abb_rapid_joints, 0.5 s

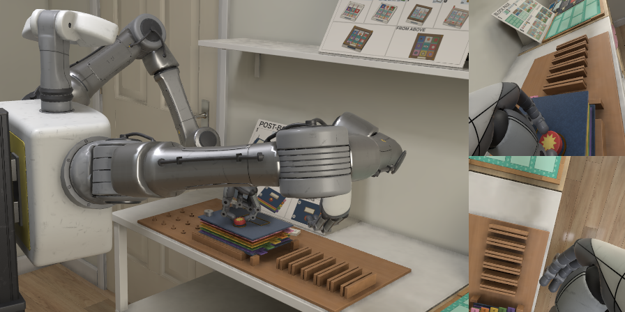R joints 81 90 -83 107 -57 61 -53, 545 -252 246, 20 88 -44, -9 -42 -90, 40, tips 14 23 134, 25 78 136, 7 79 135, -11 79 131. L joints 116 47 -146 117 -14 -16 139, 567 87 94, 1 0 -100, -74 67 0, 13, tips 16 -30 122, 18 -70 124, 7 -49 68, -11 -47 60. Torso joints 672. Base. Camera -328 -1236 697, 53 81 -26, 84 -54 3
T_ROB_R: MoveAbsJ [80.9,90.3,-83.4,106.9,-57.1,61.1,-52.8], vmax, fine, tool0;
T_ROB_R: g_MoveTo 39.8;
T_ROB_R: Set_thumb [14.0,22.7,134.1];
T_ROB_R: Set_index [24.6,78.3,135.5];
T_ROB_R: Set_middle [6.6,79.0,135.1];
T_ROB_R: Set_ring [-11.1,79.1,131.5];
T_ROB_L: MoveAbsJ [116.1,47.4,-146.2,117.3,-14.3,-16.0,138.5], vmax, fine, tool0;
T_ROB_L: g_MoveTo 13.2;
T_ROB_L: Set_thumb [16.3,-30.1,122.3];
T_ROB_L: Set_index [18.0,-70.3,123.5];
T_ROB_L: Set_middle [7.1,-48.7,67.9];
T_ROB_L: Set_ring [-10.7,-46.8,60.4];
Set_torso [672.4];
Set_base [0.0,0.0,0.0];

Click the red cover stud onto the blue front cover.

T_ROB_R: MoveAbsJ [80.9,90.3,-83.4,106.8,-57.1,61.1,-52.9], vmax, fine, tool0;
T_ROB_R: g_MoveTo 40.1;
T_ROB_R: Set_thumb [13.8,22.8,134.1];
T_ROB_R: Set_middle [6.6,79.3,135.5];
T_ROB_R: Set_ring [-11.1,79.2,131.5];
T_ROB_L: MoveAbsJ [114.2,47.6,-145.2,117.4,-12.6,-17.3,135.7], vmax, fine, tool0;
T_ROB_L: g_MoveTo 0.0;
T_ROB_L: Set_thumb [16.3,-36.5,120.4];
T_ROB_L: Set_index [18.1,-64.5,122.1];
T_ROB_L: Set_middle [7.0,-48.7,68.4];
T_ROB_L: Set_ring [-10.7,-46.3,60.8];
